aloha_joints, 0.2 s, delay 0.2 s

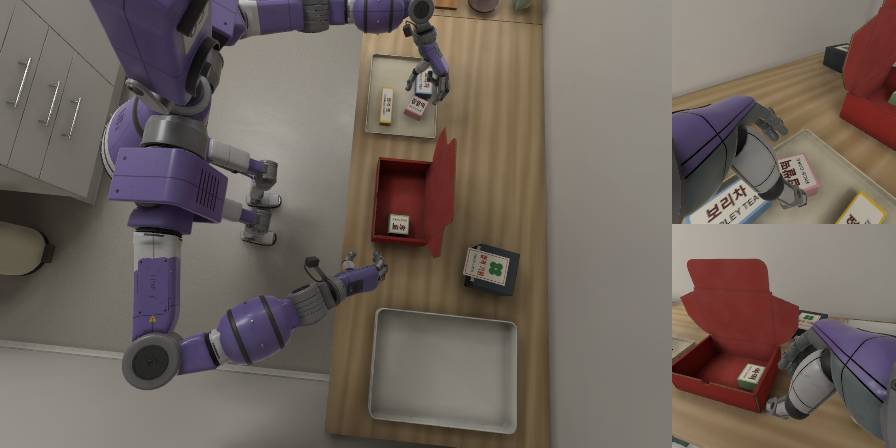R joints -49 93 65 118 94 -25 35, 488 -257 168, 7 59 -81, 100 0 9, 40, tips 15 19 125, 21 74 125, 4 74 126, -12 75 122. L joints 80 38 -30 53 89 -73 -19, 627 259 82, -21 -49 -84, -92 39 0, 74, tips 15 -2 125, 24 -91 125, 6 -91 125, -10 -40 66. Torso joints 393. Base. Camera 428 -364 1058, -2 20 -98, 100 10 0
[1.403, 0.657, -0.526, 0.926, 1.555, -1.268, -0.339, 0.77, 0.015, -0.002, 0.125, 0.024, -0.091, 0.125, 0.006, -0.091, 0.125, -0.010, -0.040, 0.066, -0.854, 1.616, 1.132, 2.055, 1.634, -0.430, 0.611, 0.42, 0.015, 0.019, 0.125, 0.021, 0.074, 0.125, 0.004, 0.074, 0.126, -0.012, 0.075, 0.122, 0.393, 0.000, 0.000, 0.000]

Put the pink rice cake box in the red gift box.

[1.382, 0.647, -0.527, 0.924, 1.545, -1.245, -0.350, 0.77, 0.015, -0.003, 0.125, 0.024, -0.091, 0.125, 0.006, -0.091, 0.125, -0.010, -0.040, 0.066, -0.855, 1.616, 1.132, 2.054, 1.637, -0.429, 0.609, 0.42, 0.015, 0.019, 0.125, 0.021, 0.075, 0.126, 0.004, 0.074, 0.126, -0.012, 0.075, 0.122, 0.393, 0.000, 0.000, 0.000]
